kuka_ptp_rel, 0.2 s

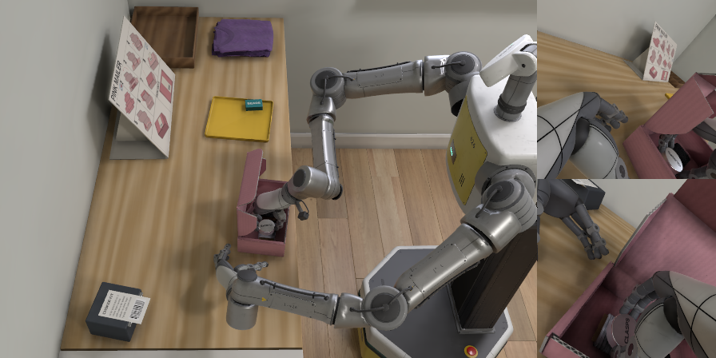R joints 74 25 -85 99 37 -86 105, 655 47 819, 0 0 -100, 99 -16 0, 43, tips 14 22 134, 25 79 135, 7 82 135, -12 75 131. L joints 54 41 -41 56 125 -67 2, 719 166 842, -50 -76 -41, -86 48 16, 103, tips 9 8 134, 25 -111 135, 6 -111 135, -12 -111 132. Torso joints 658. Base. Camera 727 1115 2292, -4 -65 -76, -100 3 3

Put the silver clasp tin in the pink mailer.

R: GRIP(41.7)
R: SET_thumb({thumb_x 0.0, thumb_y -9.2, thumb_z 1.9})
R: SET_index({index_x 0.9, index_y 5.0, index_z 1.0})
R: SET_middle({middle_x 0.2, middle_y 5.7, middle_z 1.0})
L: GRIP(102.4)
